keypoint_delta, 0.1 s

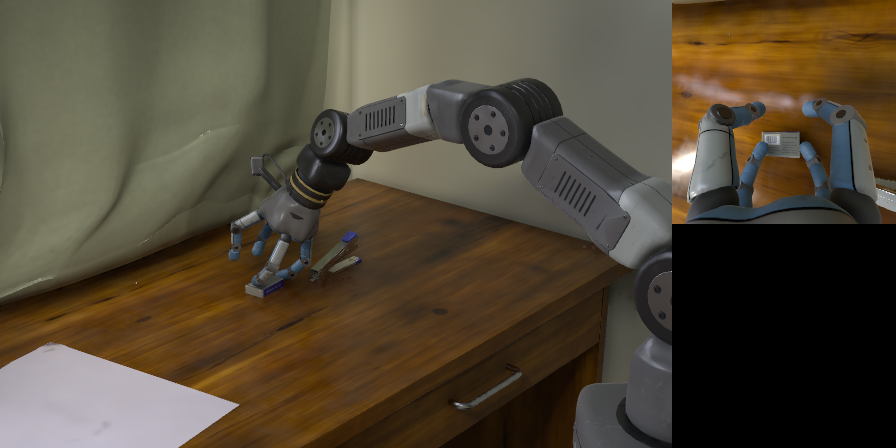R -112 599 1440, -52 84 16, 85 50 16, 58, tips 0 -35 123, 35 0 123, 0 36 123, -35 0 123. Camera 631, 0 35 94, 100 1 0

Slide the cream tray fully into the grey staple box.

R499495501496498501503502502t500496500i503500501m500502500r496500500
